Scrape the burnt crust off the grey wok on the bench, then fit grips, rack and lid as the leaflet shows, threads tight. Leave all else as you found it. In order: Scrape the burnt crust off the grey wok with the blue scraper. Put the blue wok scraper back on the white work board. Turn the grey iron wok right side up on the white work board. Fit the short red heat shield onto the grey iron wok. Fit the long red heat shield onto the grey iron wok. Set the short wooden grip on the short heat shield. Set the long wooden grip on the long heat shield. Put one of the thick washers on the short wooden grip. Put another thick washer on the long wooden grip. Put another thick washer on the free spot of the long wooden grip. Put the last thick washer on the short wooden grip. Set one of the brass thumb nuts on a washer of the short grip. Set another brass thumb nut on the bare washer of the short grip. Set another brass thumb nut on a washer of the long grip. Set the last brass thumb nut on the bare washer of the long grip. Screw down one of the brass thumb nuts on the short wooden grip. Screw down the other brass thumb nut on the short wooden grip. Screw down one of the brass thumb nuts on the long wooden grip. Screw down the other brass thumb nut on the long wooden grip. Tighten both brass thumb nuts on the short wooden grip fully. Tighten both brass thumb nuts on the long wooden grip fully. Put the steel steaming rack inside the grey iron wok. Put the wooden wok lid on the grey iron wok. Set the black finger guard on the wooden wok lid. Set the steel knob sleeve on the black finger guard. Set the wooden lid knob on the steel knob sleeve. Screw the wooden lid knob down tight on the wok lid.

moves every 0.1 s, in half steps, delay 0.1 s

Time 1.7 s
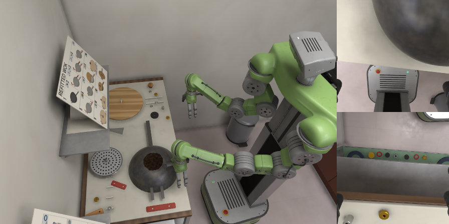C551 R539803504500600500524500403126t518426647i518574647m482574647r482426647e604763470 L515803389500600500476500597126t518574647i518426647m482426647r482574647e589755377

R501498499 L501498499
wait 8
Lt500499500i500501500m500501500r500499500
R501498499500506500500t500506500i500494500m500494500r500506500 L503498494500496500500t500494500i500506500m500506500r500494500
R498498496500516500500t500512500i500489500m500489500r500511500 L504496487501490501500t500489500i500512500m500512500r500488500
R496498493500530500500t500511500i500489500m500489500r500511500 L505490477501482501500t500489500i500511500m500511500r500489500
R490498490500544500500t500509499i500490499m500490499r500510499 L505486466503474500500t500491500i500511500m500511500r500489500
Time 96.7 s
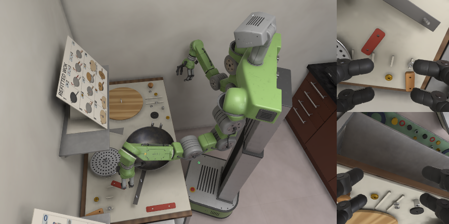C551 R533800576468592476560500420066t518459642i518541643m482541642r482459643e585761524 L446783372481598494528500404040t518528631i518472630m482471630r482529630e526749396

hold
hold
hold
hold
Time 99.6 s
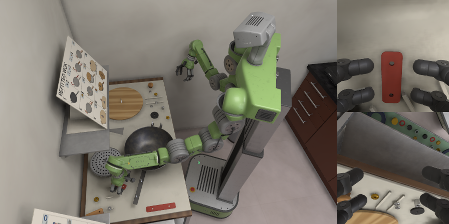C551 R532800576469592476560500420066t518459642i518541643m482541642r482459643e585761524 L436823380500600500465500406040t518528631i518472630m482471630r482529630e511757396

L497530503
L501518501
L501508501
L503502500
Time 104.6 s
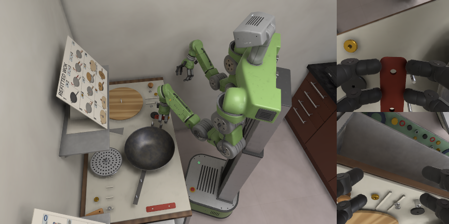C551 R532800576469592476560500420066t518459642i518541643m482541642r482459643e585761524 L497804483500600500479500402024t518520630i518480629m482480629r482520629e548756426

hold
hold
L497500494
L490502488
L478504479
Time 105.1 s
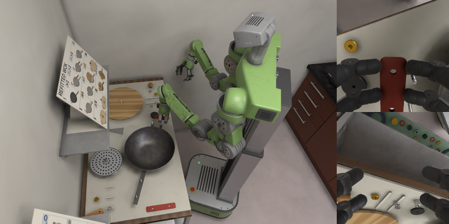C551 R532800576469592476560500420066t518459642i518541643m482541642r482459643e585761524 L497804483500600500479500402024t518520630i518480629m482480629r482520629e548756426

L469506474
L469506474
L474508478
L485506486
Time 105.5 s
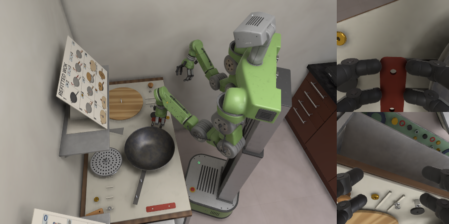C551 R532800576469592476560500420066t518459642i518541643m482541642r482459643e585761524 L491806478500600500479500402024t518520630i518480629m482480629r482520629e546757425

L494504492
hold
L501500499
hold
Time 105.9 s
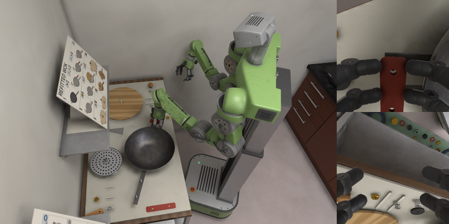C551 R532800576469592476560500420066t518459642i518541643m482541642r482459643e585761524 L489807477500600500479500402024t518520630i518480629m482480629r482520629e545757425

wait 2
L503500497
L503502497
L501504496
L500504497
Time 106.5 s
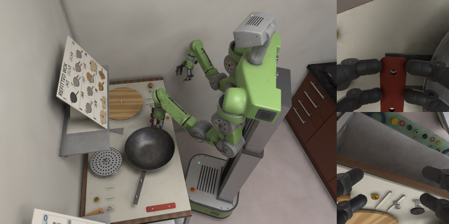C551 R532800576469592476560500420066t518459642i518541643m482541642r482459643e585761524 L489807477500600500479500402024t518520630i518480629m482480629r482520629e546757425

L500504497
L501506499494500500500
L501506499490500502500
L501504499486500503500
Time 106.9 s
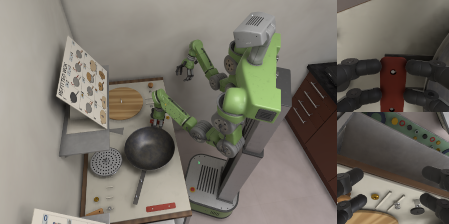C551 R532800576469592476560500420066t518459642i518541643m482541642r482459643e585761524 L489808477500600499479499402024t518520630i518480629m482480629r482520629e545758425

L501504499486500503500
L501504499487500505500
L503502500492500503500
hold
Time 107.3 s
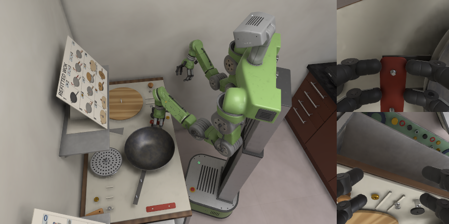C551 R532800576469592476560500420066t518459642i518541643m482541642r482459643e585761524 L489810477498599489479489403024t518520630i518480629m482480629r482520629e544757428

hold
L500498497
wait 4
L501498496
hold
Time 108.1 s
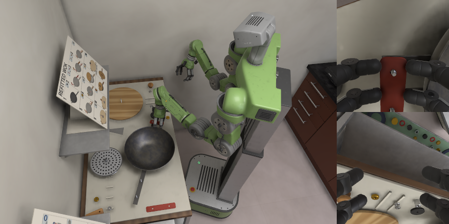C551 R532800576469592476560500420066t518459642i518541643m482541642r482459643e585761524 L489810477497599487479487403024t518520630i518480629m482480629r482520629e544757429

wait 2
Lt500497499i500505498m500504498r500495498
Lt500499500i500501500m500501500r500499500
Lt500501500i500499500m500499500r500501500
Lt500502500i500498500m500498500r500502500
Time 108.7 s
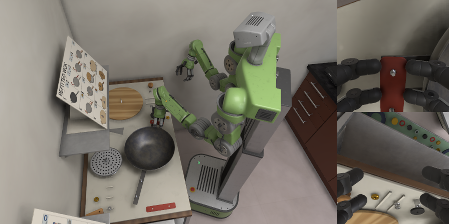C551 R532800576469592476560500420066t518459642i518541643m482541642r482459643e585761524 L489810476497599487479487403025t518520630i518480630m482480629r482520629e544757429

Lt500503500i500497500m500497500r500503500
Lt500505501i500495501m500495501r500505501
hold
Li500497501m500497501
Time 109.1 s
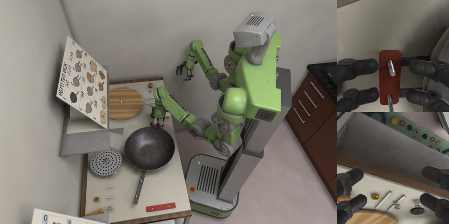C551 R532800576469592476560500420066t518459642i518541643m482541642r482459643e585761524 L489810476497599487479487403033t518525630i518476630m482476630r482524630e544757429

Li500498500
hold
Li500499500
L501496499r500501501
L501486499
L500474497
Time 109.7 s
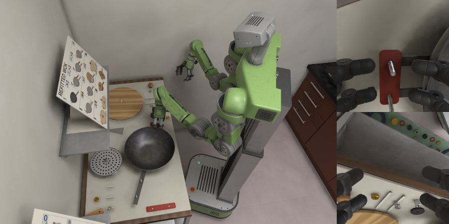C551 R532800576469592476560500420066t518459642i518541643m482541642r482459643e585761524 L489809476497599487479487403037t518526631i518474630m482474630r482526631e544756429

L501468496
L503470497
L501478499
hold
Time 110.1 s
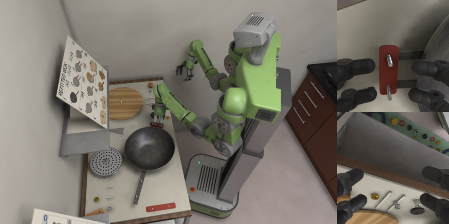C551 R532800576469592476560500420066t518459642i518541643m482541642r482459643e585761524 L489803476497599487479487403037t518526631i518474630m482474630r482526631e544753429

hold
hold
L497498489500494500500t500502500i500498500m500497500r500502500
L491496478501486501500
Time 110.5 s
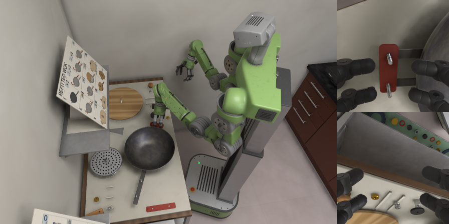C551 R532800576469592476560500420066t518459642i518541643m482541642r482459643e585761524 L489803476497599487479487403037t518526631i518474630m482474630r482526631e544753429

L477494460502470504500
L466492443503456506500
L457492426504444507500
L455492417504436507500e493500472
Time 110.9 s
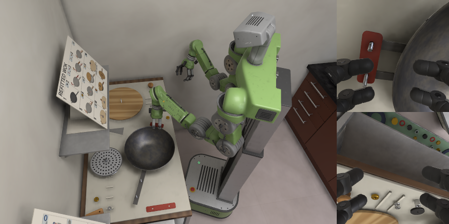C551 R532800576469592476560500420066t518459642i518541643m482541642r482459643e585761524 L483802466498599489509489401040t518528631i518472630m482471630r482528631e543752425

L453492412504432507500e492504473
L453492412503432508500e489502476
L456494412502432507500e489500476
Re500498500 L459496412503432506500e488508478
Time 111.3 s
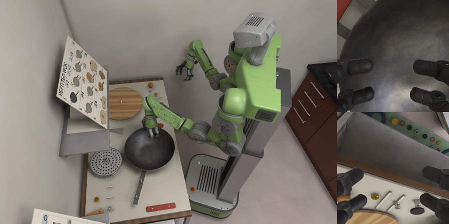C551 R532800576469592476560500420066t518459642i518541643m482541642r482459643e585762524 L474800450498600490549493413041t518528631i518472630m482471630r482528631e542752420

L463496411503432506500e489506476
L469498408503434506500e492500476
L474498407502434507500e495494476
L477498407503432506500e495502476
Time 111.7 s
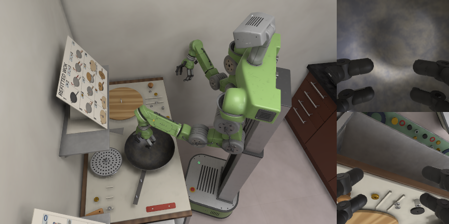C551 R532800576469592476560500420066t518459642i518541643m482541642r482459643e585761524 L466800430499600492587497451041t518528631i518472630m482471630r482528631e540752414

Re499500501 L481498406503432506500e492510476
L484498406503432506500e492506476
L488498404502432504500e495496476
L494498404502432504500e498494476
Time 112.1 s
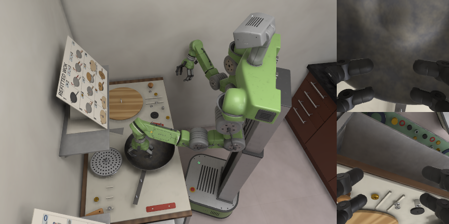C551 R532800576469592476560500420066t518459642i518541643m482541642r482459643e585761524 L463800410499600494600501498041t518528631i518472630m482471630r482528631e539753409

L501500405502432504500e499502475
L507500405502434504500e501506476
L511500403503434503500e502502474
L515500405503432503500e503498476
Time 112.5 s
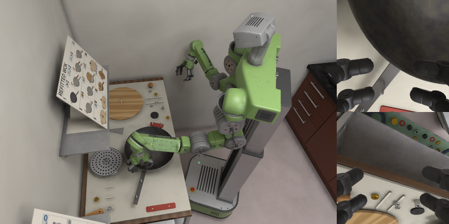C551 R532800576469592476560500420066t518459642i518541643m482541642r482459643e585761524 L464800391499600496589503545041t518528631i518472630m482471630r482528631e539753403

L524504407501432501500e508498477
L530508410501432501500e512506478
Re499500501 L535512413501432501500e514514480
L543516414501432501500
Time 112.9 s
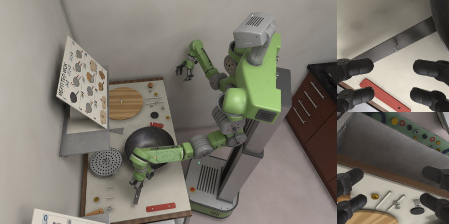C551 R532800576469592476560500420066t518459642i518541643m482541642r482459643e585761524 L468801375499600498563502578041t518528631i518472630m482471630r482528631e540753400

L550526418501432501500
L556538423501432501500
L560550430500436500500
L560558439500442500500
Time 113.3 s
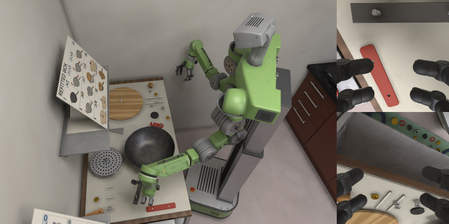C551 R532800576469592476560500420066t518459642i518541643m482541642r482459643e585761524 L480809357499600500514500599041t518528631i518472630m482471630r482528631e546756396

L552554453500452500500
L539544468500466500500
L521526484500482500500
L510514493500492500500
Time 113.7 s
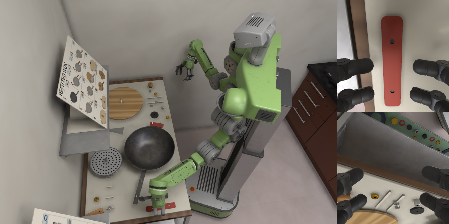C551 R532800576469592476560500420066t518459642i518541643m482541642r482459643e585761524 L488818350500600500488500599041t518528631i518472630m482471630r482528631e550759395

hold
hold
hold
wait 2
L501498501
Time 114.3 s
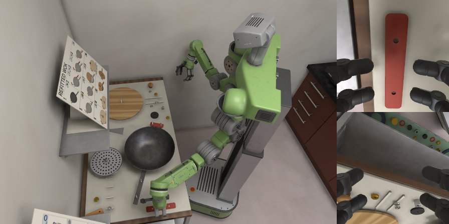C551 R532800576469592476560500420066t518459642i518541643m482541642r482459643e585761524 L488819349500600500486500599041t518528631i518472630m482471630r482528631e550760396

hold
hold
hold
L506508500
L507518501
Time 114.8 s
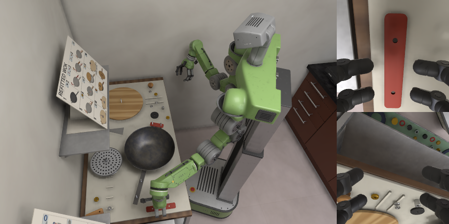C551 R532800576469592476560500420066t518459642i518541643m482541642r482459643e585761524 L488819350500600500487500599041t518528631i518472630m482471630r482528631e550759396

L510532504
L511538505
L511538505
L507530501
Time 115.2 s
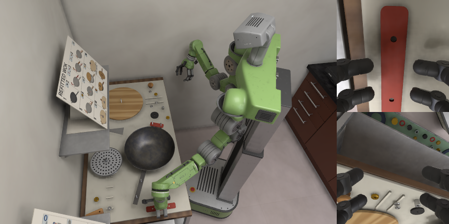C551 R532800576469592476560500420066t518459642i518541643m482541642r482459643e585761524 L490826351500600500487500599041t518528631i518472630m482471630r482528631e552762397

L504520498
L501510499
hold
hold
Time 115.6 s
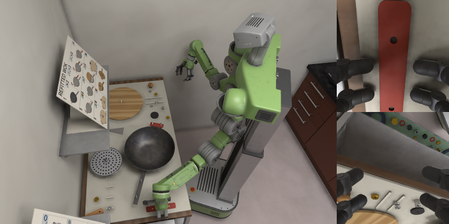C551 R532800576469592476560500420066t518459642i518541643m482541642r482459643e585761524 L491829351500600500487500599041t518528631i518472630m482471630r482528631e552763397

Lt500493500i500505500m500506500r500494500
Li500511500m500511500r500489500
Lt500495500m500511500
Li500505500m500505500r500495500
Li500499500m500499500r500500499
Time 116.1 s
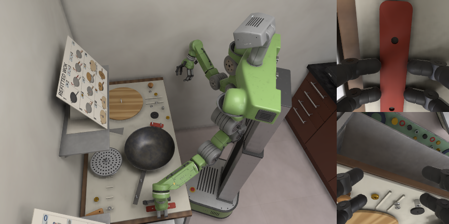C551 R532800576469592476560500420066t518459642i518541643m482541642r482459643e585761524 L491829351500600500487500599026t518522631i518480631m482480631r482521631e552763397

L503502500t500502499i500503498m500503498r500496498
Lt500500498i500507497m500507497r500493497
Lt500500499
hold
Lr500493497
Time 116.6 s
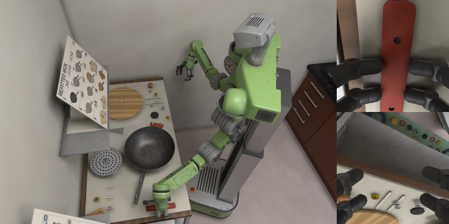C551 R532800576469592476560500420066t518459642i518541643m482541642r482459643e585761524 L491829351500600500487500599025t518522630i518482630m482481630r482521630e552763397

Lt500498499i500506498m500507497r500492497
Li500507497m500508497r500491496
Lt500497499i500508497m500509497r500490496
Li500508496m500510496r500489495
Lt500496498i500509496r500488495
Li500510495m500511495r500487494
L503500500t500495498i500511495m500512495r500486494
L500494500i500512494m500513494
L500484500500502500500
L497474503500508500500t500494497r500485493
L496464507500516500500
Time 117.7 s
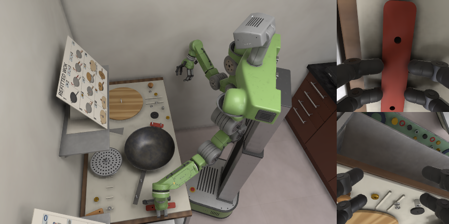C551 R532800576469592476560500420066t518459642i518541643m482541642r482459643e585761524 L490827351500600500489500599024t518523630i518482630m482481630r482521631e552762397

L495456514500526500500
L495452520500538500500
L494452524500548500500
L492450526500554500500
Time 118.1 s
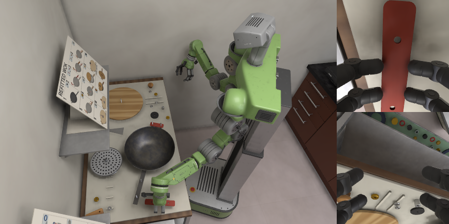C551 R532800576469592476560500420066t518459642i518541643m482541642r482459643e585761524 L489818354500600500509500600024t518523630i518482630m482481630r482521631e552760398

L492450529500556500500
L492452529501554499500
L492452529501554499500
L491454527501554499500
